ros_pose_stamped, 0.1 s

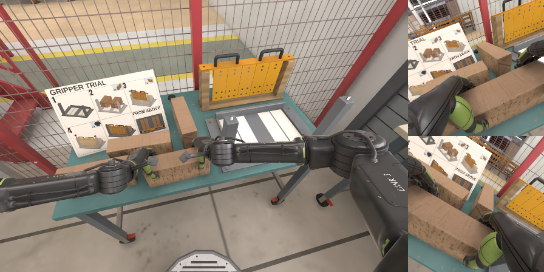R 481 27 96, 3 18 -98, 96 27 8, 74, tips 15 3 124, 21 92 125, 4 93 125, -12 93 122, -28 98 106. L 443 182 100, 16 -31 -94, -96 -25 -8, 74, tips 15 -4 124, 21 -92 125, 4 -93 125, -12 -93 122, -28 -95 107. Base. Head 0 50. Camera 100 1 683, 64 0 -77, 0 -100 0
right_pose: {position: {x: 0.4813, y: 0.0269, z: 0.0961}, orientation: {x: -0.600, y: -0.794, z: -0.083, w: 0.044}}
right_gripper: {position: 0.0743}
right_thumb: {thumb_x: 0.0151, thumb_y: 0.0028, thumb_z: 0.1242}
right_index: {index_x: 0.0210, index_y: 0.0917, index_z: 0.1254}
right_middle: {middle_x: 0.0041, middle_y: 0.0927, middle_z: 0.1253}
right_ring: {ring_x: -0.0124, ring_y: 0.0931, ring_z: 0.1216}
right_little: {little_x: -0.0277, little_y: 0.0981, little_z: 0.1056}
left_pose: {position: {x: 0.4429, y: 0.1822, z: 0.0999}, orientation: {x: 0.775, y: -0.607, z: 0.161, w: 0.074}}
left_gripper: {position: 0.0736}
left_thumb: {thumb_x: 0.0152, thumb_y: -0.0038, thumb_z: 0.1241}
left_index: {index_x: 0.0209, index_y: -0.0917, index_z: 0.1254}
left_middle: {middle_x: 0.0041, middle_y: -0.0931, middle_z: 0.1253}
left_ring: {ring_x: -0.0123, ring_y: -0.0934, ring_z: 0.1215}
left_little: {little_x: -0.0276, little_y: -0.0946, little_z: 0.1072}
base: {forward: 0.0000, left: 0.0000, turn_left: 0.000}
head: {pan: 0.000, tilt: 0.872}

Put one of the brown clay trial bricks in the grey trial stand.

right_pose: {position: {x: 0.4812, y: 0.0277, z: 0.0940}, orientation: {x: -0.600, y: -0.795, z: -0.082, w: 0.044}}
right_gripper: {position: 0.0649}
right_thumb: {thumb_x: 0.0152, thumb_y: 0.0088, thumb_z: 0.1242}
right_index: {index_x: 0.0210, index_y: 0.0867, index_z: 0.1254}
right_middle: {middle_x: 0.0041, middle_y: 0.0877, middle_z: 0.1253}
right_ring: {ring_x: -0.0124, ring_y: 0.0882, ring_z: 0.1216}
right_little: {little_x: -0.0273, little_y: 0.0980, little_z: 0.1057}
left_pose: {position: {x: 0.4428, y: 0.1820, z: 0.0978}, orientation: {x: 0.775, y: -0.607, z: 0.161, w: 0.075}}
left_gripper: {position: 0.0640}
left_thumb: {thumb_x: 0.0152, thumb_y: -0.0098, thumb_z: 0.1241}
left_index: {index_x: 0.0209, index_y: -0.0867, index_z: 0.1253}
left_middle: {middle_x: 0.0041, middle_y: -0.0881, middle_z: 0.1253}
left_ring: {ring_x: -0.0124, ring_y: -0.0884, ring_z: 0.1215}
left_little: {little_x: -0.0276, little_y: -0.0906, little_z: 0.1082}
